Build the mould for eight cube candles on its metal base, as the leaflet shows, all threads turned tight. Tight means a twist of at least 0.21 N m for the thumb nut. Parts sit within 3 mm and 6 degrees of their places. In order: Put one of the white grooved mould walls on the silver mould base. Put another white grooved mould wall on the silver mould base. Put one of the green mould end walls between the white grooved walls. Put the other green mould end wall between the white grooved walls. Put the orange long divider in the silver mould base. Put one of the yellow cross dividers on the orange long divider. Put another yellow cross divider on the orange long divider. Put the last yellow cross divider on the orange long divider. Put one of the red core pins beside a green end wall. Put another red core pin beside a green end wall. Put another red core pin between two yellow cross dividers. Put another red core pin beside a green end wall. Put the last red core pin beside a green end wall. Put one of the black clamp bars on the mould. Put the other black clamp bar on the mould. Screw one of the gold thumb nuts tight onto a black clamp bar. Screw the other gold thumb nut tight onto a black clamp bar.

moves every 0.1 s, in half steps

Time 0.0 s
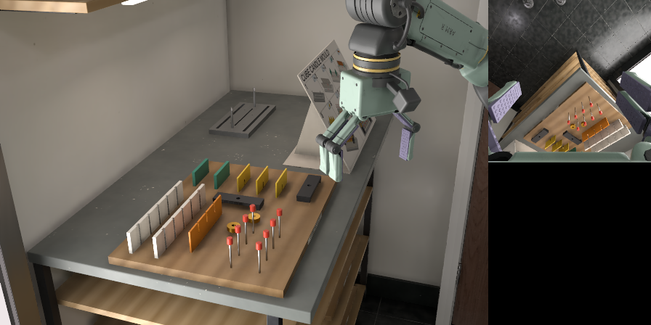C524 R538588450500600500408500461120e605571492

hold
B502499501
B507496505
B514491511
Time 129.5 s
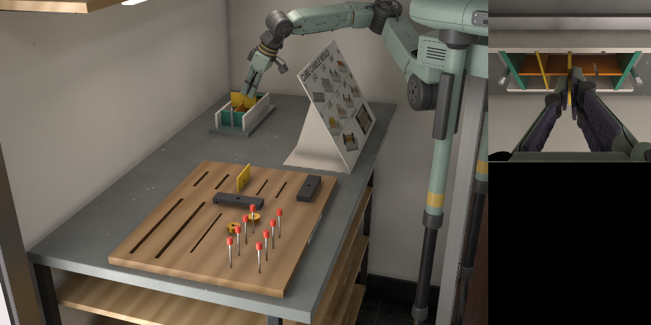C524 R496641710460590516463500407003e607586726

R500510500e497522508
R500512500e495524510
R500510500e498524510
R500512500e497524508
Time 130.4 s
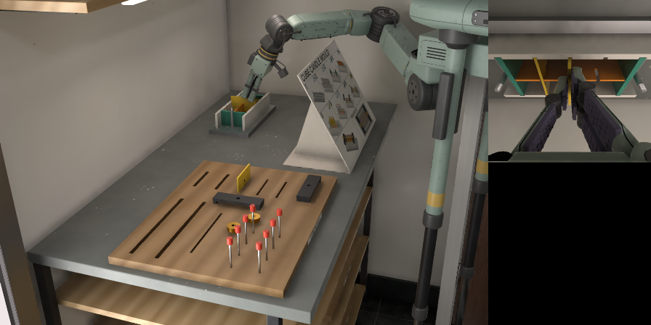C524 R496644710460590516463500407003e606593729

Re505466488
R500500500e506446479
Re506440473
Re506442471
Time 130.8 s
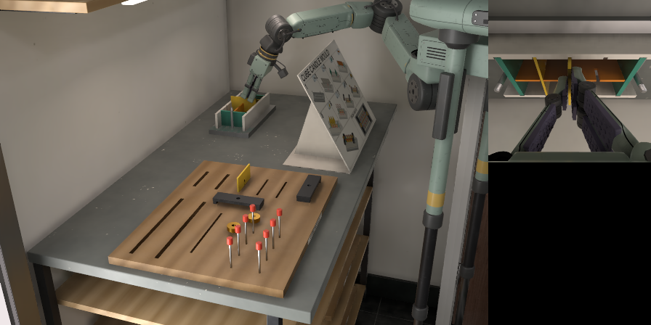C524 R495644710460590516463500407003e607584724

Re502444469
Re502458475
hold
hold
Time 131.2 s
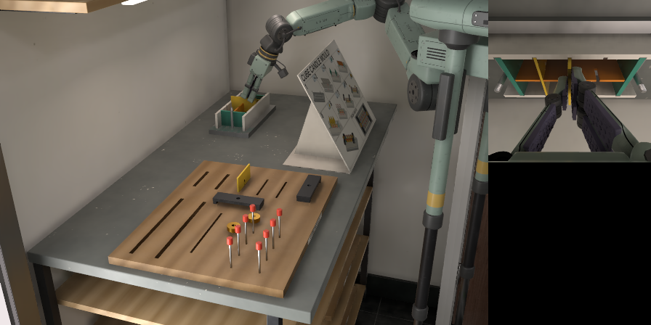C524 R496644710460590516463500407003e607575719

hold
R500518500e498520513
R500534500e496538522
R500530500e497530518
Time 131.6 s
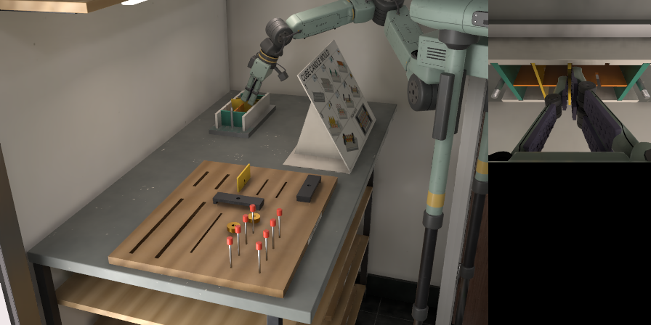C524 R496647710460590516463500407003e607579722

hold
hold
hold
R500500500500500500510
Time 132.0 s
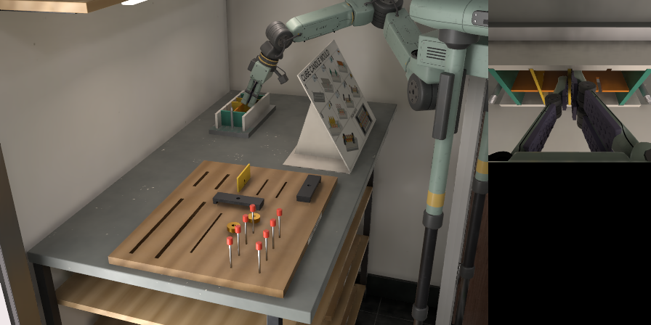C524 R496649710460590516463500407003e607580723

R500500500500500500506
hold
hold
hold
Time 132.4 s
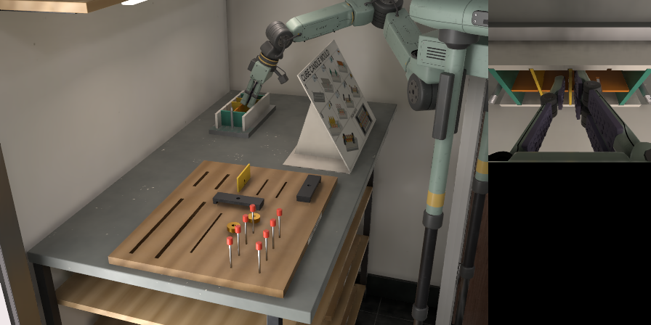C524 R496649710460590516463500407012e607580723

hold
hold
hold
R500498500
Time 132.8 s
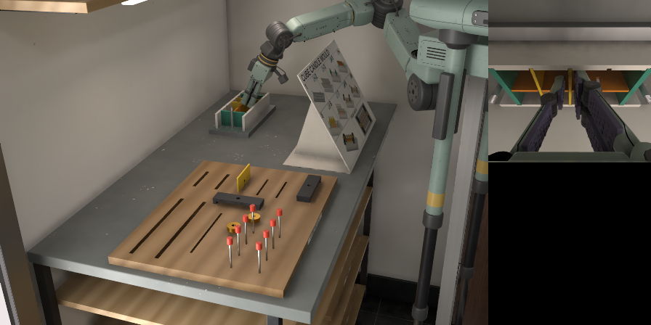C524 R496649710460590516463500407012e607580723

R500478500e501508504
R500458500e502516509
R500454500e502522511
R498462501e498520510
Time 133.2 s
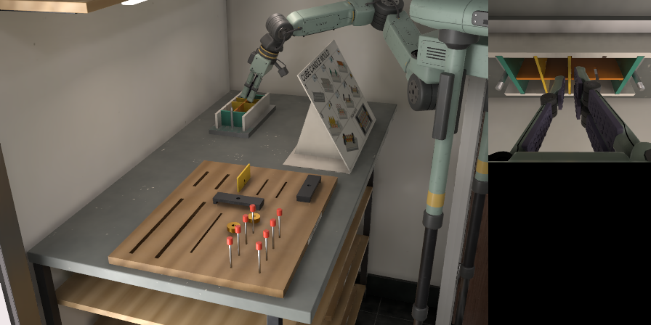C524 R496643710460590516464500407012e607583724

R498478501e498514507
R500492500
hold
hold
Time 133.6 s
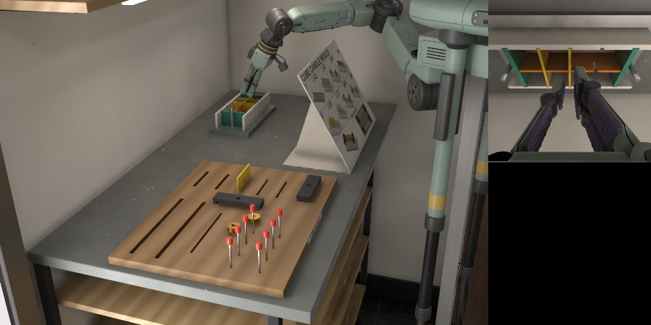C524 R496638710460590516463500407012e607585725

hold
B498503504
B493508512
B488514523
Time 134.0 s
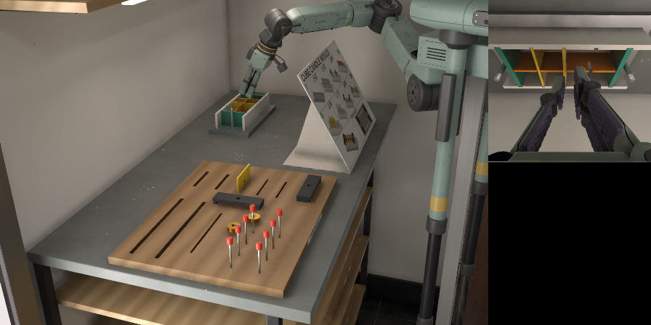C524 R494639707460590515465500406012e605585723

B482520534
B477526543
B472531551
B469534558
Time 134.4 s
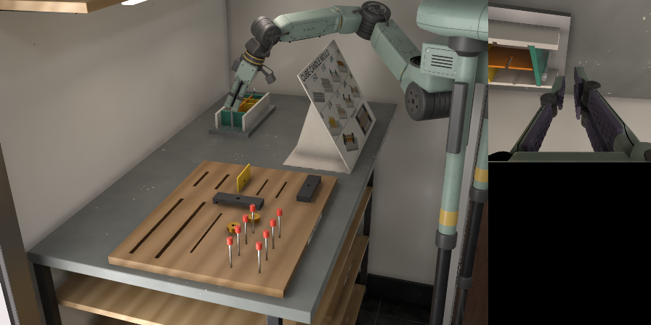C524 R481639670458590510477500403012e590585700

B467536562
B465538564
B466538563
B467537562
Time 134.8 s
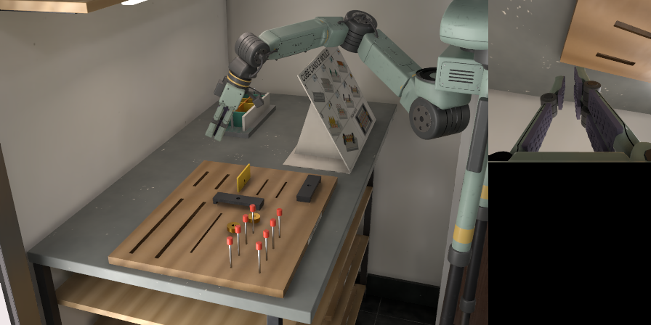C524 R471639612457590502496500400012e571585662

B468535560
B471531554
B474528547
B480522537
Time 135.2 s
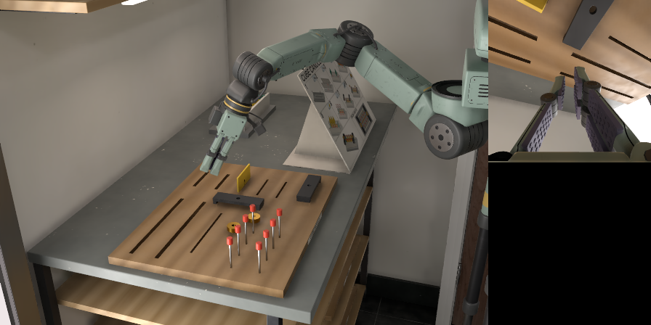C524 R471638561457590495512501401012e562585627

B485517529
B491511518
B496505508
hold
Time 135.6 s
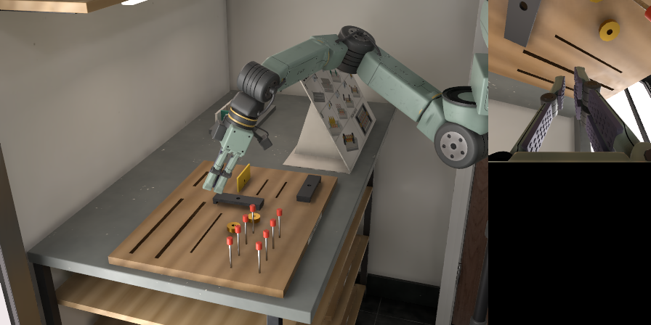C524 R474638542458590493518501402012e560585614

hold
hold
hold
R500484500497514494500e487512496
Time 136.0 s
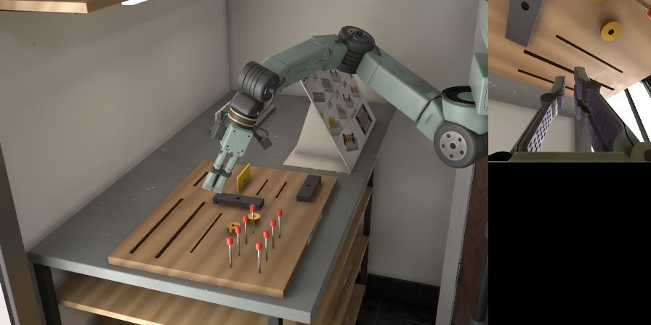C524 R473639543458590492518500402012e560585614

R501470504494532489500e474526490
R506466513494548485500e468534489
R513470530493560483506e476522490
R518482550493568483500
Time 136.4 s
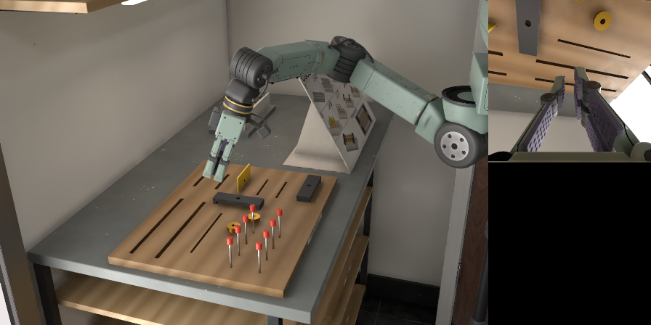C524 R475632546466594500484495401013e555590612

R524494561495572483500
R527498567497574484500
R527500569500572488500
R528500571504574489500
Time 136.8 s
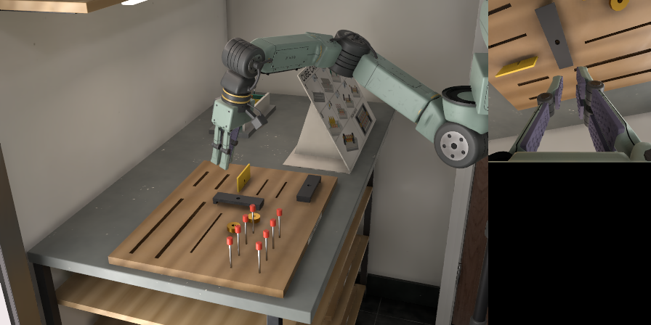C524 R480631560481597513434497425018e558586613

R527500569507572491500
R527500569509574494500
R525504567512574496500
R520518549516572497500
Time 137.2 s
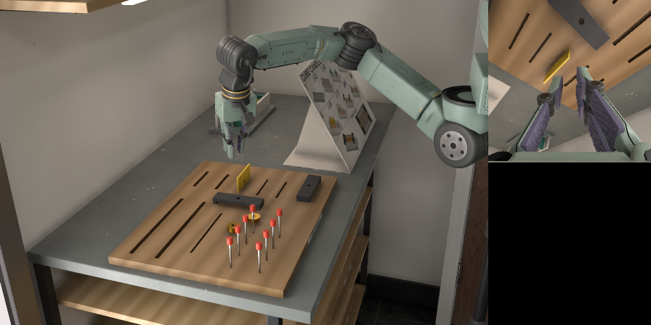C524 R486631575496597525405504471018e561582613

R514536534518570501500
R507550517521568503500
R503556506519562505500
R502546500517546503500
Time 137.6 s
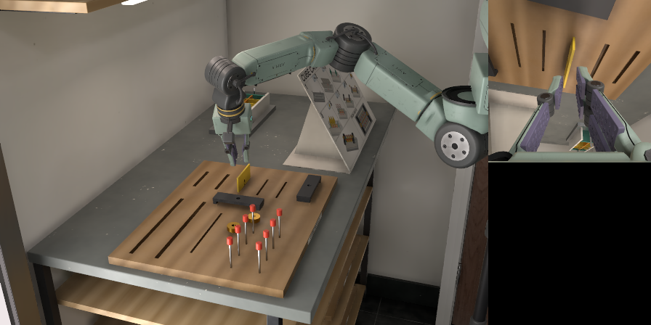C524 R488641580511592537402503521018e556582608

R502530500511530502500
R500514500505514503500
R500504500502504502500
R500500500
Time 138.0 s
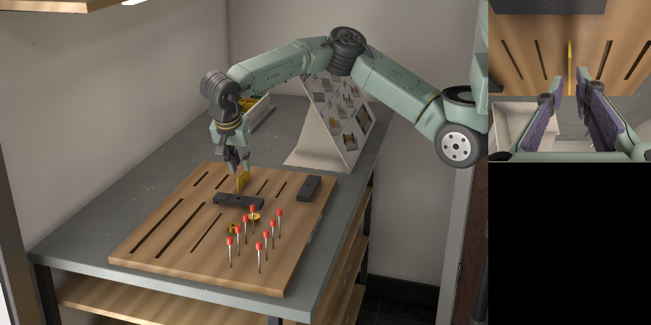C524 R488645580515590540406500535018e554584606

hold
hold
hold
R500500502
hold
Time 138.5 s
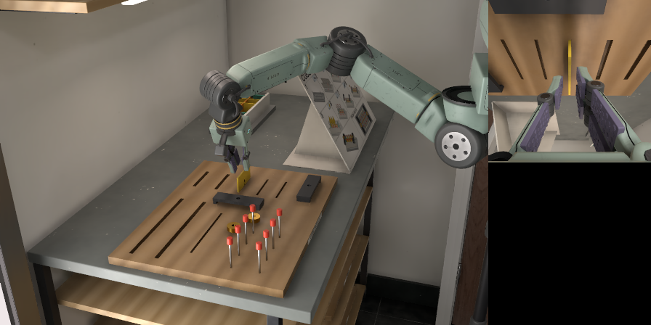C524 R488645580515590540406500535018e554584606

R498500502
hold
hold
hold
R502512498500500500493
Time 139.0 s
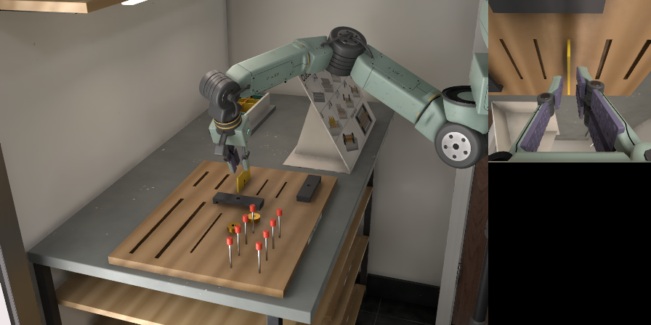C524 R488645581515590540406500535018e554584606

R502524498
R500526500
R500518500
R502510500
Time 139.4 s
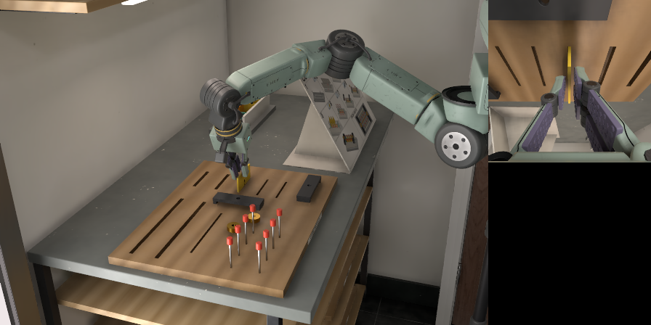C524 R488650580515591540406500535011e553586607

hold
hold
R498500500500500500489
hold
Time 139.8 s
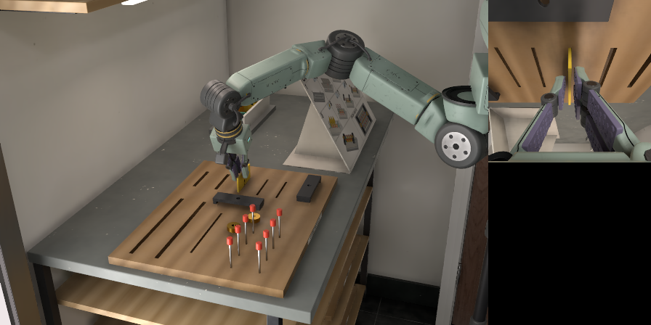C524 R488650580515590540406500535011e553586607

R500500500
hold
hold
hold
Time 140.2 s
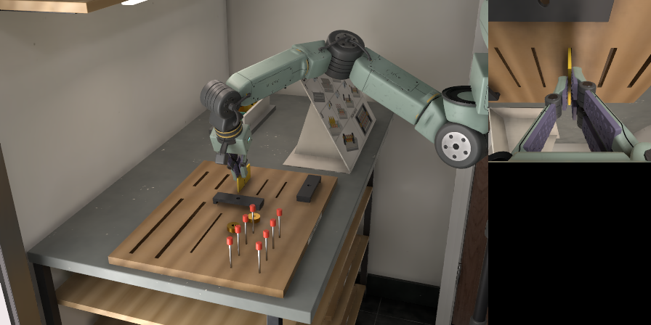C524 R488651580515590540406500535003e553586607

hold
hold
R500482500
R500464502498498500500
R499456506494484499500
